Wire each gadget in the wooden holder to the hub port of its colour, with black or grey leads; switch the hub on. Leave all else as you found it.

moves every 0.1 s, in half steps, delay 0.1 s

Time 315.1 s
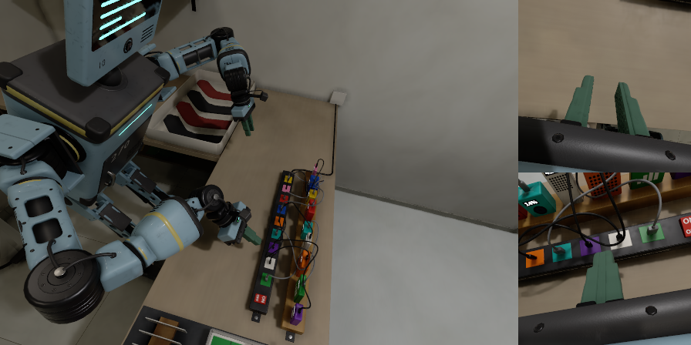C547 R514670323566573483476500403000e425618278 L505653438529595490466500406026e472600519

R484512402504500518500
R485512405504500518500
R487510411504500518500
R489508432504500513500
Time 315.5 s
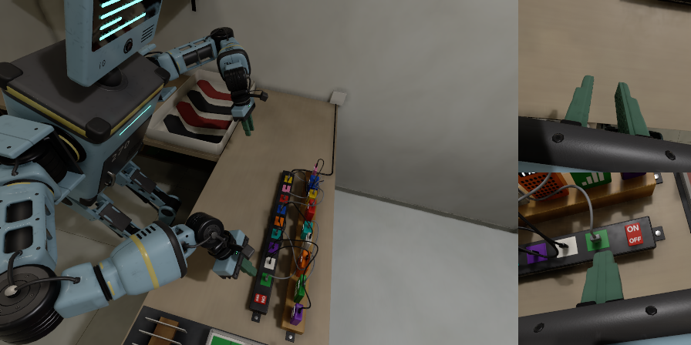C547 R511673302556582486476500403000e415616271 L505653438529595489466500406026e472600519

R492506458503500508500
R496504480500500504500
hold
R500500500
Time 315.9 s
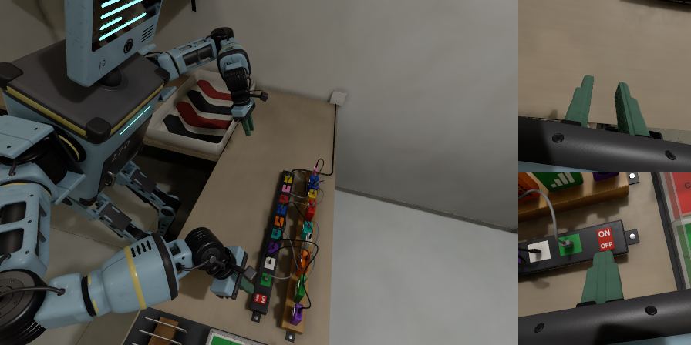C547 R510674296552584487476500403000e413616270 L505653438529595489466500406026e472600519

hold
hold
R510506498
R521514495
R535526488
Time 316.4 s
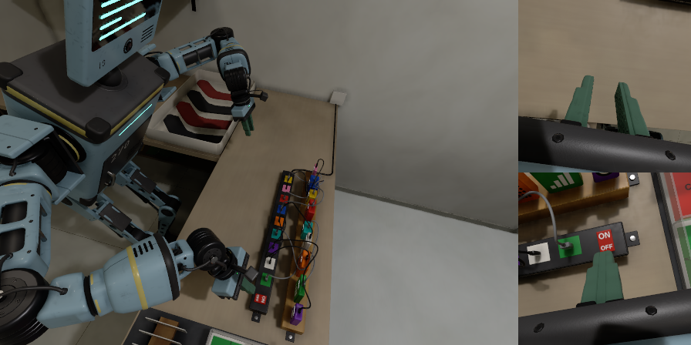C547 R512675296552584487476500403000e414617271 L505653438529595490466500406026e472600519

R545534487
R542532488
R530528490e526506515
R516522495
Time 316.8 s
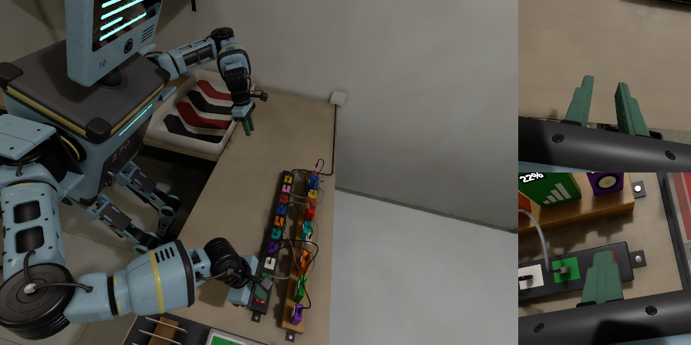C547 R521682293552584487476500403000e421620275 L505653438529595490466500406026e472600519

R505516498
R500516500
R498518499
R498520499 L503502499
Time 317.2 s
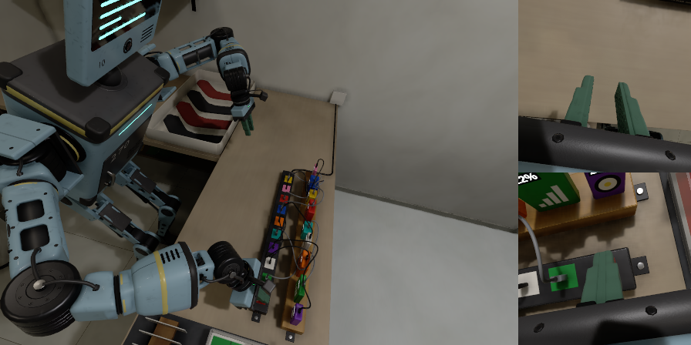C547 R522683293553584487476500403000e422620275 L504653438529595489466500406026e472600519

hold
hold
hold
hold
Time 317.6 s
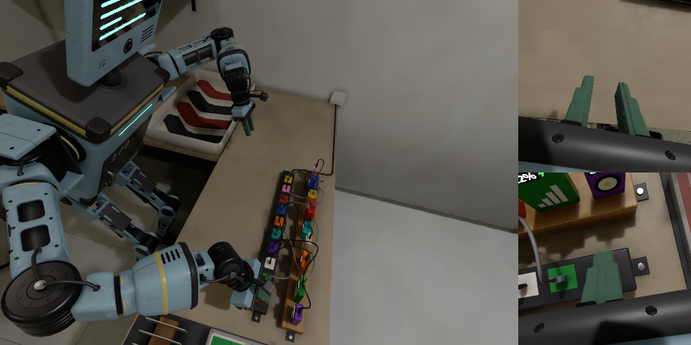C547 R522684293554583487476500403000e422621275 L505653438529595489466500406026e472600519

R497510501
R497502501 L503500499501500498500
R494484504 L503498499499500497500
R490464511499500497540 L502496496496500494540
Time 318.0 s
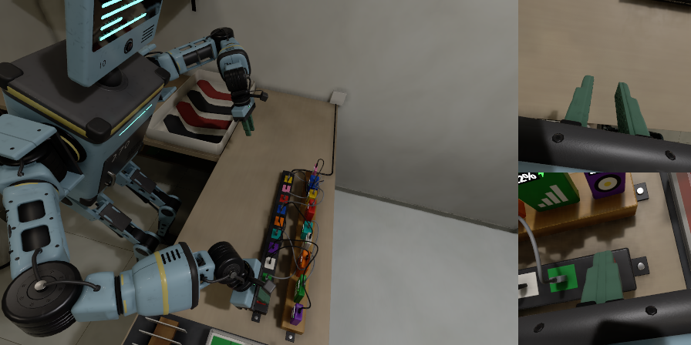C547 R521683293552584487476500403000e421620275 L505653438530595489466500406026e472600519

R482446522497498487540 L505488494494500486540e494496508
R472442538497496483540 L509484491491502478540e490496511
R463438546497494479540 L515480488488502470540e487498516
R457438554496494473540 L516478486487502464540
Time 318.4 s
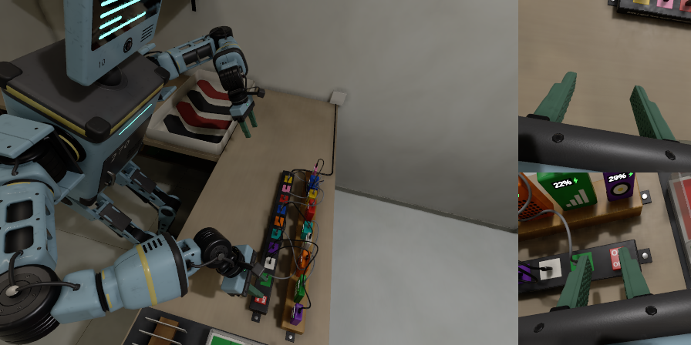C547 R516670301563577487479501402046e414617271 L507650436545588483466500406078e470600521

R455434558496494471540 L517472484485502463532
R458436557496494473540 L517472484486502466500
R458434557496494473535 L517472484487502464500
R456434556496494473500 L517472484485502463500
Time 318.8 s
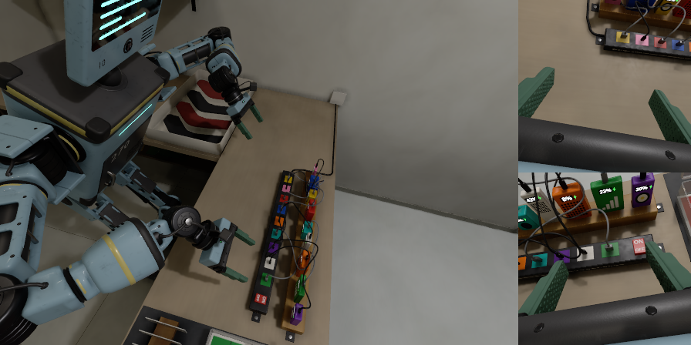C547 R505656313578561487483501401104e406616268 L511644433566570474464500407110e468602523

R456434556496492473500 L522472482485502463500
R458436557496492473500 L530472481487502464500
R461438554495494475500e502490501 L530472479488502465500
R469442549496496478500e510488503 L528474480488502467500
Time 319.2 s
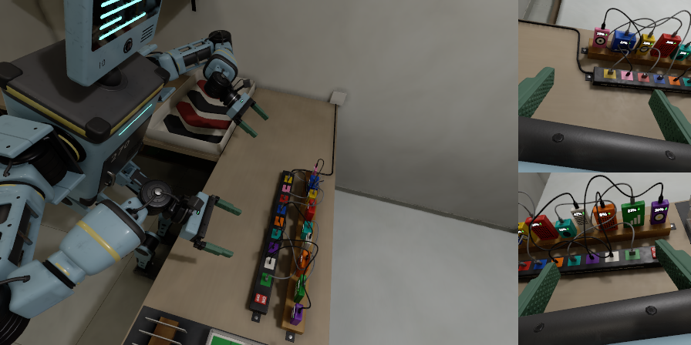C547 R496641325589544490488501401110e404615267 L516637429582547467463500407110e469606523

R487456536497496483500e513494504 L518482487490502475500
R503474521497496487500e512498504 L510488494494502486500
R506488510 L504494496496502494500
L503498499499500497500
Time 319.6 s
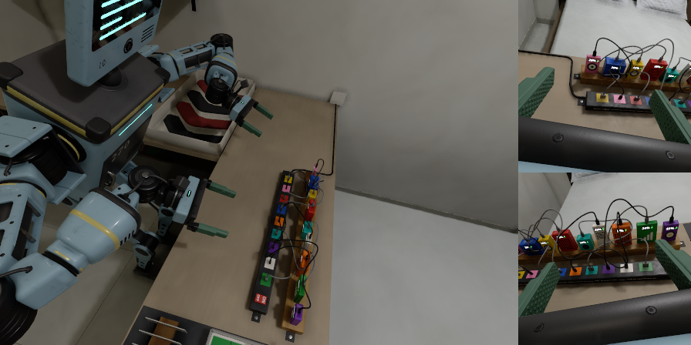C547 R495634331593534491491500400110e407613268 L519634427586535464461500408110e469608523

hold
hold
hold
hold
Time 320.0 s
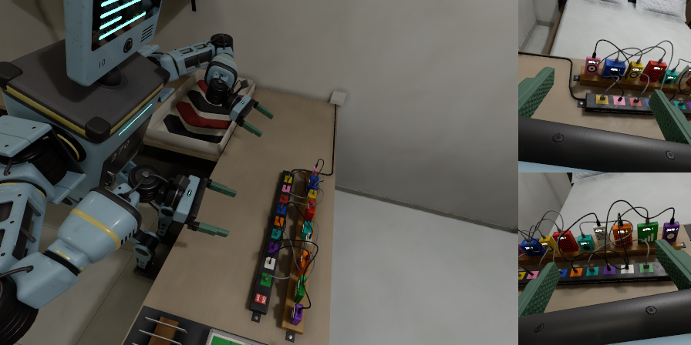C547 R495634331593535491491500400110e407613268 L519634427587535464462500408110e470608523

hold
hold
hold
hold
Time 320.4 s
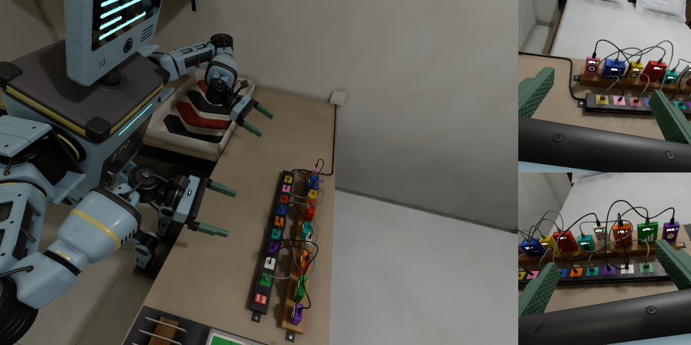C547 R495634331593535491491500400110e407613268 L519634427587535464462500408110e470608523

hold
hold
hold
hold
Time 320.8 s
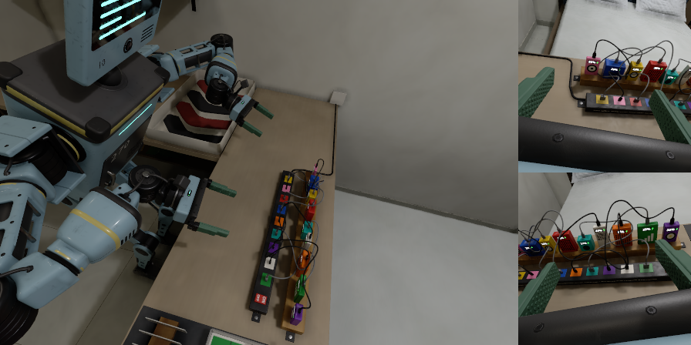C547 R495634331593535491491500400110e407613268 L519634427587535464462500408110e470608523

hold
hold
hold
hold
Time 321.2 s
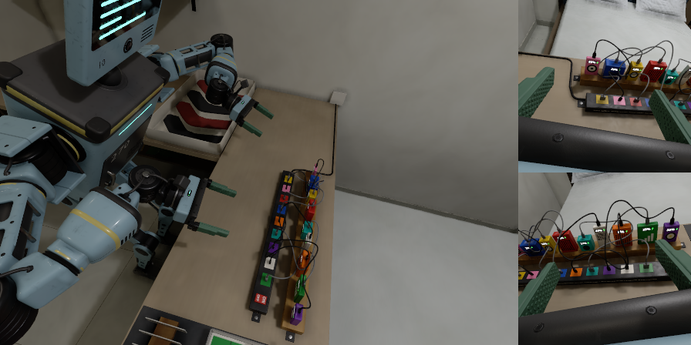C547 R495634331593535491491500400110e407613268 L519634427587535464462500408110e470608523

done
